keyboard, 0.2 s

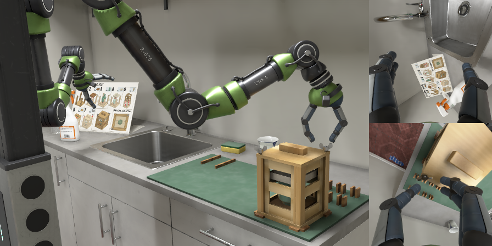R 370 322 1111, -6 100 1, -98 -6 21, 38, tips 0 -28 146, 12 27 147, -12 28 147. L -388 267 1822, 50 54 67, -54 80 -25, 126, tips 0 75 145, 12 -74 147, -12 -74 147. Base. Camera 559, -1 23 97, 100 5 0

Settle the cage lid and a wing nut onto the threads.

R> x7 thumb 0 4 0 index 0 -5 0 middle 0 -5 0
